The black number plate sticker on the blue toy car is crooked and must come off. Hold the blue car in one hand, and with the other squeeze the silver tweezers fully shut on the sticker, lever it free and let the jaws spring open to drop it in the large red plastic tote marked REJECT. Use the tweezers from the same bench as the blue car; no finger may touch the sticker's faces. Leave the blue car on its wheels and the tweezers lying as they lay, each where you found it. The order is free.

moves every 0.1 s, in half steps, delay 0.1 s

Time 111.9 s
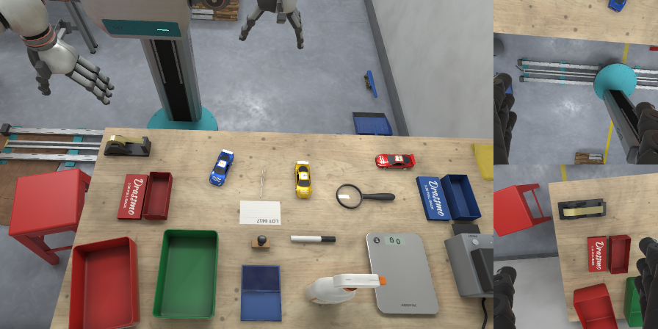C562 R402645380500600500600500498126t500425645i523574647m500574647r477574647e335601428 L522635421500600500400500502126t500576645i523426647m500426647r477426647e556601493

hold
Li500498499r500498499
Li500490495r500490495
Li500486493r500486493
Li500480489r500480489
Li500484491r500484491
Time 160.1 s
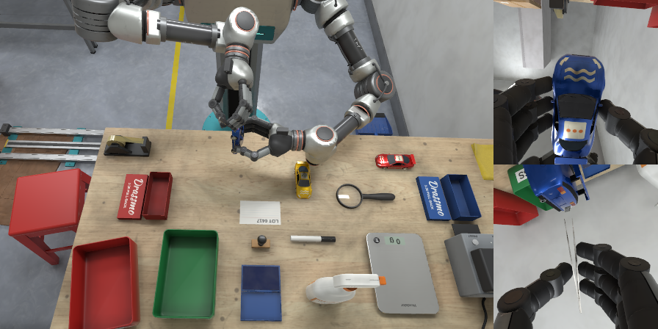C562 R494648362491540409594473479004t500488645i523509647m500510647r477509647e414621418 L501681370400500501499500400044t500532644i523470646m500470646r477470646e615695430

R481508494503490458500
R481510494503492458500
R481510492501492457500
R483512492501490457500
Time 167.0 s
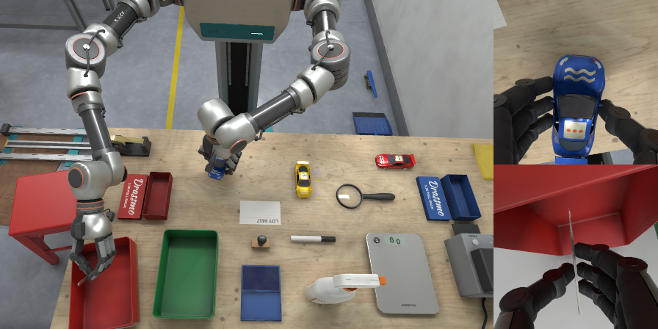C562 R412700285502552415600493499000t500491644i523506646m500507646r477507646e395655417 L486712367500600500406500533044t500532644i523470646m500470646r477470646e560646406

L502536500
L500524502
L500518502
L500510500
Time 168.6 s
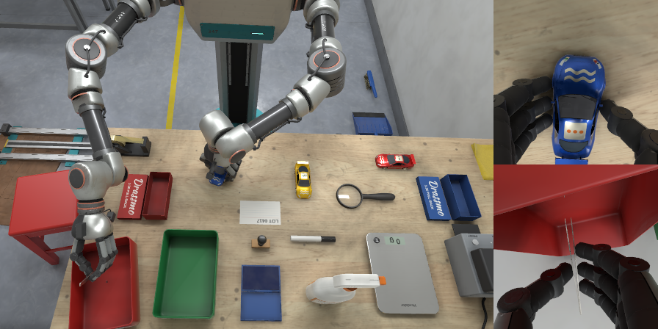C562 R412700285502552415600493499002t500489644i523508646m500509646r477509647e395655417 L487722367500600500406500534051t500535645i523466646m500467646r477467646e560651405

Lt500502500m500498500
Rm500498499
Rt500504499i500498499
Ri500498499m500498499
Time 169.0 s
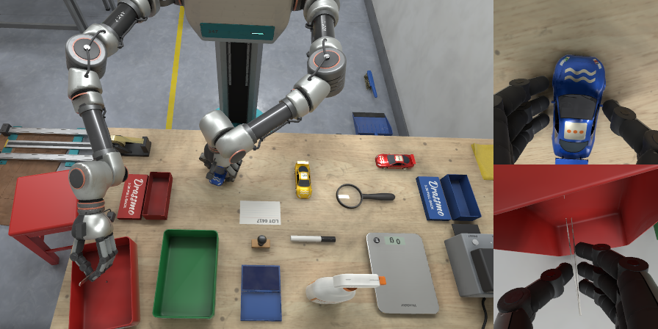C562 R412700285502552415600493499002t500489644i523508647m500508647r477508646e395655417 L487722367500600500406500534057t500538645i523464646m500464646r477464646e560651405

Rt500504498r500498499
Ri500497498
Rt500501500i500498499m500499500r500499500
Rt500500501i500499500r500500501
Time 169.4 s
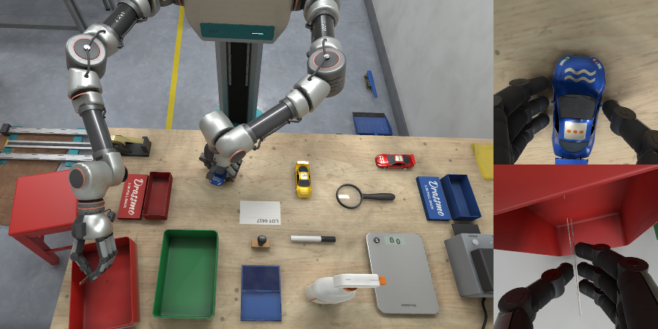C562 R412700285502552415600493499001t500490644i523508646m500508646r477508646e395655417 L487722367500600500406500534057t500538645i523464646m500463646r477464646e560651405

Rm500501500
Ri500500501r500499500
Rr500499499
hold
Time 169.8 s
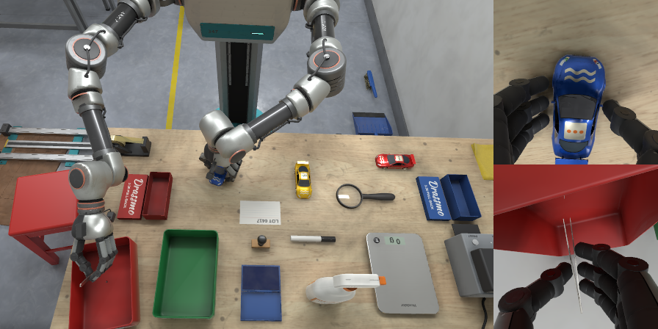C562 R412700285502552415600493499003t500488645i523508647m500509647r477509647e395655417 L487722367500600500406500534057t500538645i523464646m500463646r477464646e560651405

hold
R500456500t500502499i500498499m500499500 L500454500
R503416503t500503499i500497499m500498500r500498500 L504408501
R521412517506500499500 L522400503
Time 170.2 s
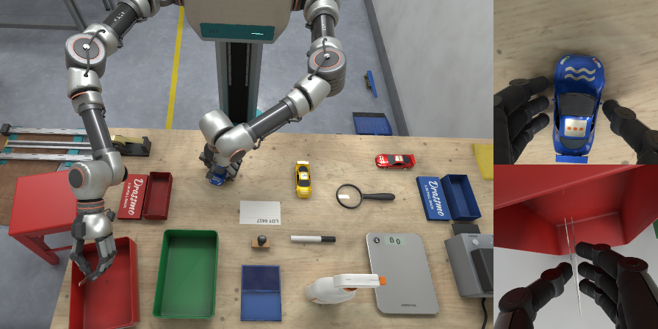C562 R412697284503552415600493499003t500488645i523509648m500510647r477509647e395653418 L486719367500600500406500534057t500538645i523464646m500463646r477464646e560649405

R544436532513500499500i500497499 L544416506
R564472543516502500500i500498499r500498499e500448508 L575444504e570460507
R579504550521502498500e505458507 L598468503
R584518554523500499500e512468501 L606478503
